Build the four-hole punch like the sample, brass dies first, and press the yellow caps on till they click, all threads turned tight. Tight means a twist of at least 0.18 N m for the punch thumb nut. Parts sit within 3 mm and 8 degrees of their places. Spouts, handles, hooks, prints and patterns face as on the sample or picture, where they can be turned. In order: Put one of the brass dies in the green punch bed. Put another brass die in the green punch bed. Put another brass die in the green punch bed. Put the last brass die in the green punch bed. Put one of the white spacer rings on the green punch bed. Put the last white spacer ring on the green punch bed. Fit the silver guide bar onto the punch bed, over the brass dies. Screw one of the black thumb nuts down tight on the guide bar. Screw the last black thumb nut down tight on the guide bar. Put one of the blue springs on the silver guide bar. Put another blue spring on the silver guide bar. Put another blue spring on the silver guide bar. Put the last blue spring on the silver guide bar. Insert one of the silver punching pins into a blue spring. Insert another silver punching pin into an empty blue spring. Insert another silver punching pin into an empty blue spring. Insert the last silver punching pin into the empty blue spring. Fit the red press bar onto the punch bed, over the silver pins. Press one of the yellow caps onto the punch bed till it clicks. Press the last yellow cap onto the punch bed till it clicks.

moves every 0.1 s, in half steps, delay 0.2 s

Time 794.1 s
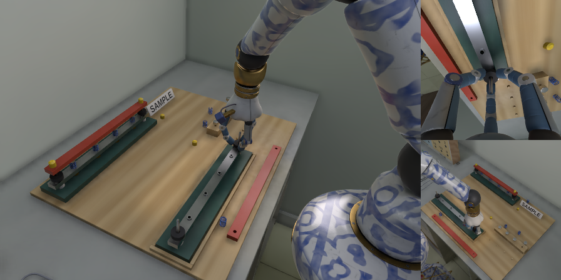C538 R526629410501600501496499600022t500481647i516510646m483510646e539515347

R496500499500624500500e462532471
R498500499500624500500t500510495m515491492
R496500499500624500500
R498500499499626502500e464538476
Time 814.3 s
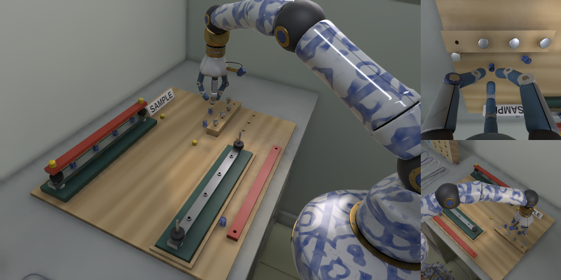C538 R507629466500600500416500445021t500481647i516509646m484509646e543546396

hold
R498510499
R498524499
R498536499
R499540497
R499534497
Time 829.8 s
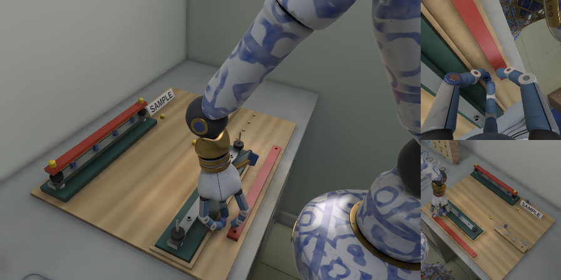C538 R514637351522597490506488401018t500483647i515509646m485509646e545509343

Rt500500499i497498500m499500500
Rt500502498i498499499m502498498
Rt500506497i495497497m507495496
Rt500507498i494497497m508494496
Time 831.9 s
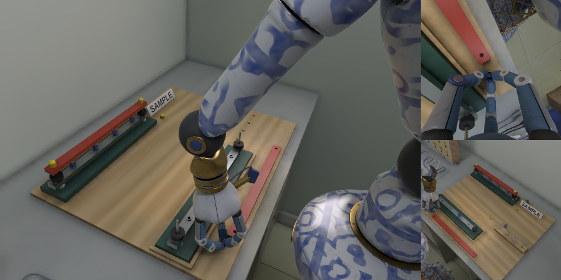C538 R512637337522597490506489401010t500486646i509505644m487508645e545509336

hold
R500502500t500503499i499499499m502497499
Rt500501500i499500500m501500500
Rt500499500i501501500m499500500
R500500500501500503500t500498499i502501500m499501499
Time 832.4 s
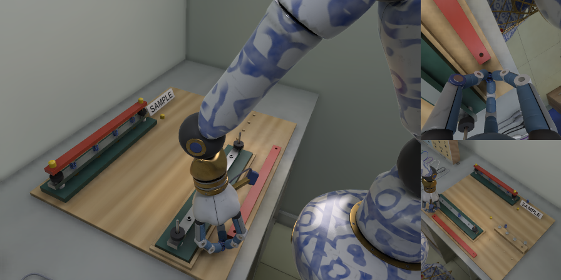C538 R512637336522597490505488401011t500486647i509505644m487508646e545509336

R500500500506502511500t500498499i503501500m498501499
R501502498510502523500t500497500i503501500m498501500
R503502499515502529500
R501502498515502529500t500498500i503502501m499500501
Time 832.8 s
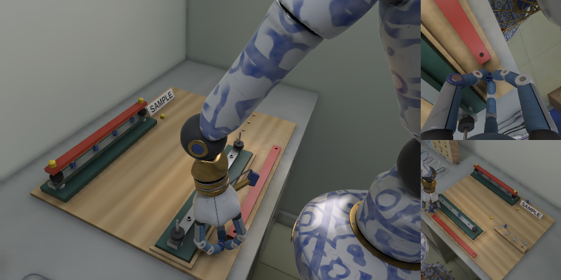C538 R512638336517598492505491401015t500484646i511506644m485509645e548507335

R500500500510500519500i503502502
R500500500t500499500i503502502m499500501
hold
hold
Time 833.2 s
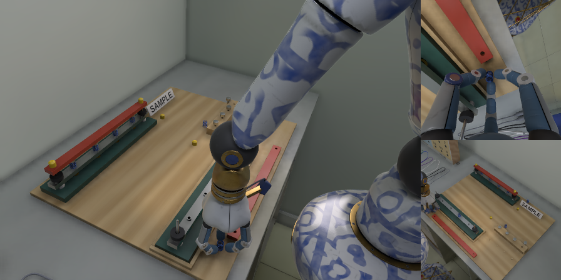C538 R512638336500600500506500400020t500481646i515508646m484510646e553504332

Ri501501500
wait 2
Rt500504500i496498500m504497500
R497500501i497498500
Rt500505500i496498500m505497500
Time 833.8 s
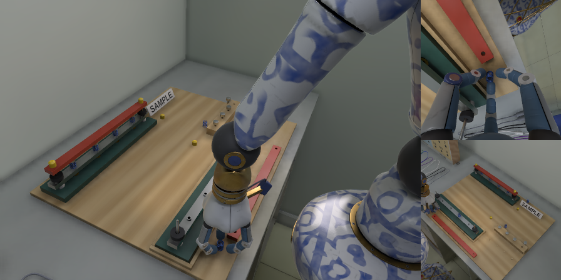C538 R512638336500600500506500400021t500482646i516509646m484510647e553505332

Rt500504500i496498500m505497499
Rt500504500i496498500m505497499
Rt500501499i499499499m502499499
Rt500504498i495497497m506497497
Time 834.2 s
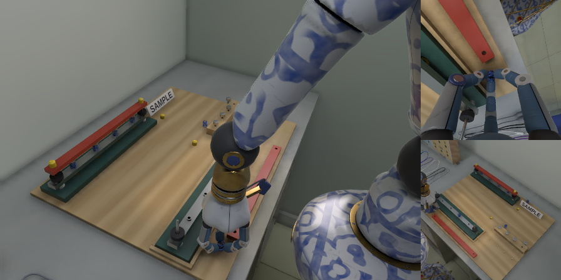C538 R511638337500600500506500400012t500486647i512507647m488507647e553505332

Rt500505497i493496496m507496496
hold
R499492502500504500500i494497497
R497476503499508502500
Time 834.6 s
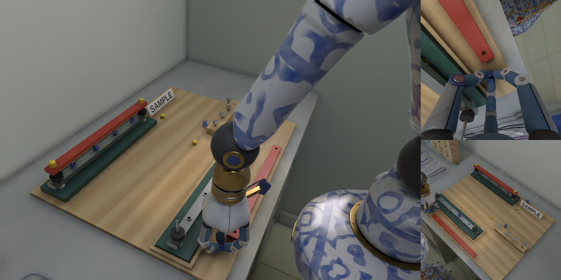C538 R511638337500600500506500400010t500487646i512507646m489507646e553505332

R493464506500522504500
R486458510499546508500
R477458515500562511500
R471462521499568513500
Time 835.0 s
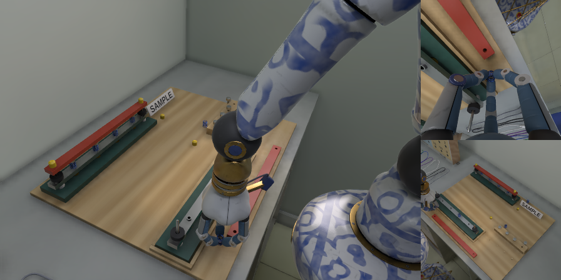C538 R510632338497600500488500401010t500487646i512507646m489507646e558502332

R465470523499570513500
R460476526499570515500
R460486526501568513500e495504479
R462494526501566513500e484508475
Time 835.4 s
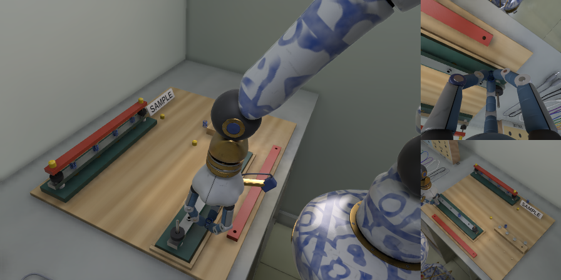C538 R502625342488599503442496418010t500487646i512507646m489507646e562500331

R466504521500552511500e480510480
R480510514500528506500e480510490
R491512507
hold
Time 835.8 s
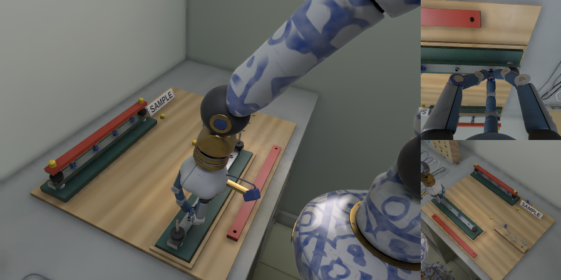C538 R495625347483598509418491444010t500487646i512507646m489507646e558502327

Ri493497497m505495497
hold
hold
R500500500
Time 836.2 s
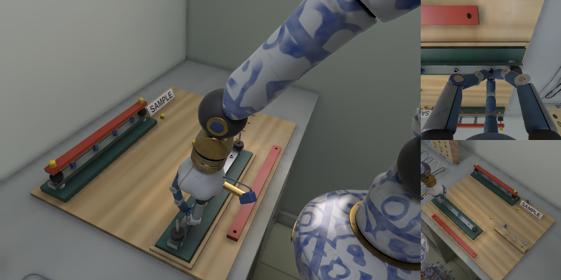C538 R495626347483598509418491444010t500487646i512507646m489506647e557503327

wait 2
R500502500
R501504498
R501506496
R501504498
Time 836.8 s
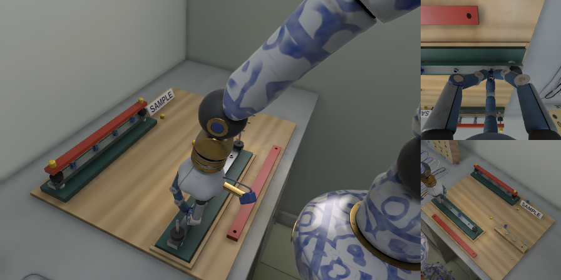C538 R495627347483598509418491444010t500487646i511507646m489506647e557503327

R500504500
hold
hold
R497500501
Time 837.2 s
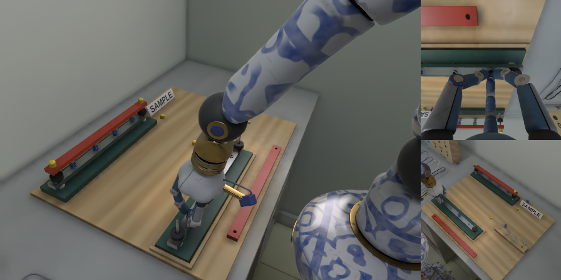C538 R495628347483598509418491444010t500487646i511507646m489506647e556503327

hold
R499502502i494497497m506497497
R502504501
hold
R500502500
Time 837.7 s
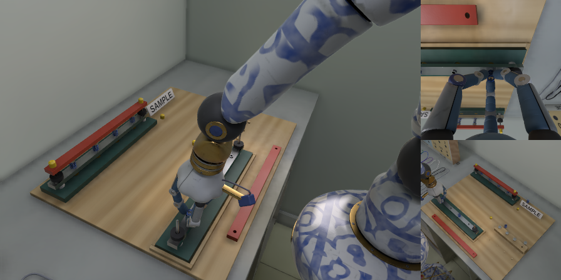C538 R495628347483598509418491444010t500487646i511507646m489506647e556503327

hold
hold
R500500500t500504498i495497497m505497497
Rt500501499i498499499m502499499
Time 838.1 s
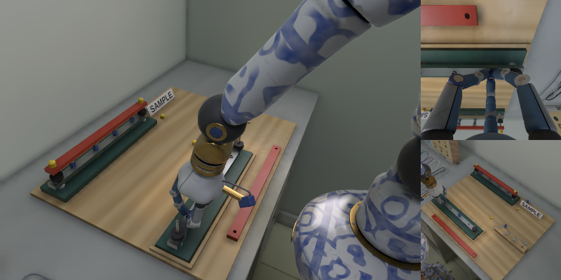C538 R495629347483598509418491444010t500487646i511507646m489506647e556504327

Rt500499500i501500500m499500500
Rt500499500i501501500m499501500
Rt500498500i502501500m498501500
Rt500498500i502501500m498501500
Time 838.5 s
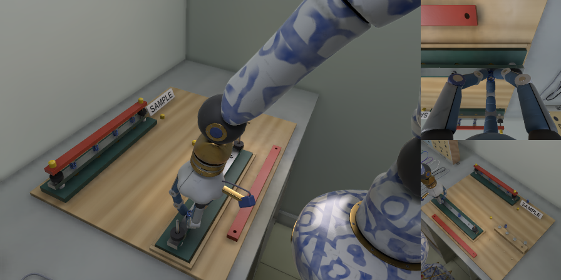C538 R495629347483598509418491444013t500485646i513507646m487507647e556504327

Rt500496500i503502500m497502500
Rm497502500
hold
Ri501501500
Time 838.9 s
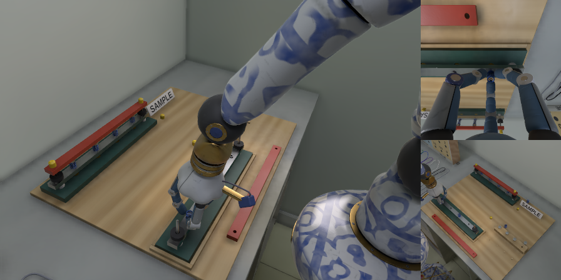C538 R495629347483598509418491444020t500482646i515509646m485509647e556504327

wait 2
R500496500
R500480500
R497458501499500497500
R481430510495500490500
